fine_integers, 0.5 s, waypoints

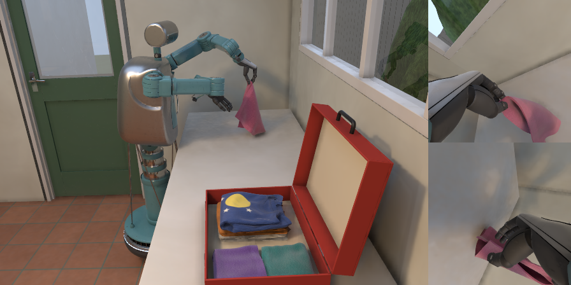R 439 58 154, 49 -62 -61, 64 73 -23, 35, tips 15 22 124, 21 72 125, 4 72 125. L 571 32 310, 0 0 -100, -94 -34 0, 0, tips 16 -41 123, 22 -54 125, 5 -53 124. Base. Camera 293 -1876 749, 3 92 -38, 100 -5 -5
43864,5759,15414,6930,22037,-6419,3526,1510,2173,12426,2124,7182,12540,410,7216,12516,57144,3200,31017,-25730,18004,-1,0,1644,-4135,12266,2211,-5381,12521,454,-5331,12388,0,0,0

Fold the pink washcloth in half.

47112,6764,12902,5631,21116,-7019,3496,1514,2253,12424,2123,7117,12537,407,7207,12520,57165,3279,31057,-25736,18004,-8,0,1762,-5884,11519,1969,-4101,11851,477,-4812,12124,-10,0,0
